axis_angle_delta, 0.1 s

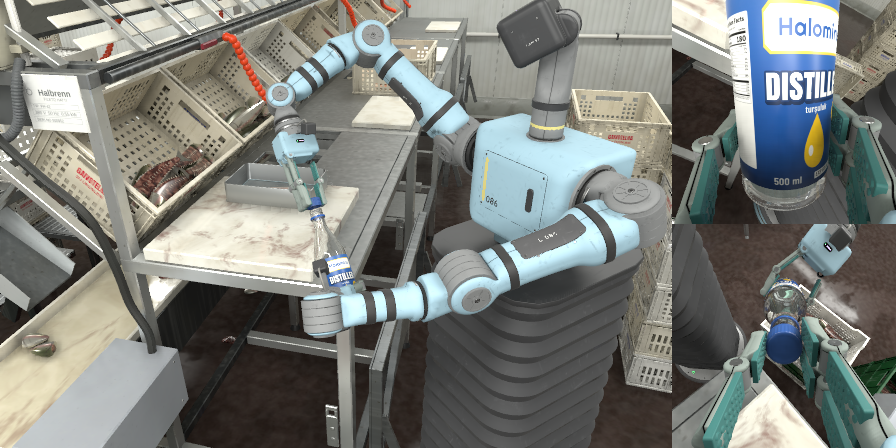R 397 -249 221, 6 68 -73, 99 4 13, 30. L 407 -106 62, -55 -67 -50, -83 44 34, 64. Camera 838 664 708, -42 -77 -48, -87 49 -3

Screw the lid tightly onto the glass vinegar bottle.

right position: 0.0 0.2 -0.3; gripper: 0.0
left position: -0.1 0.0 0.1; rotation: -0.99 -0.10 -0.03 0.2; gripper: 5.4
